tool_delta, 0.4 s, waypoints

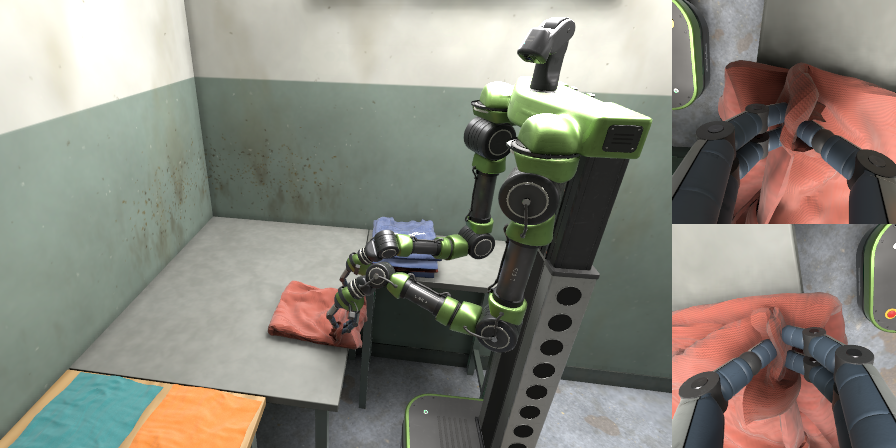R 73 889 1206, -17 98 2, 95 17 -25, 2, tips 0 -14 146, 12 6 147, -12 5 146. L 34 889 1012, -17 98 2, -98 -17 3, 2, tips 0 17 144, 12 -3 145, -12 -1 146. Base. Camera 1760, 1 46 89, 100 -2 0

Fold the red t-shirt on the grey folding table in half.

R501499500497501500543t500475500i500526500m500528501 L500501500504500500545t500522502i500465502m500470501
